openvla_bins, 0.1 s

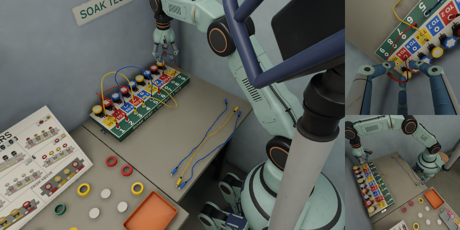R -34 -265 1035, 2 64 77, -91 -30 27, 36, tips 0 -27 146, 21 12 147, -23 13 147. Base. Camera 781, -3 -65 -76

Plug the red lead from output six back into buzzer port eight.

128 127 126 128 128 128 65 128 128 128 128 128 128 128 128 128 128 128 128
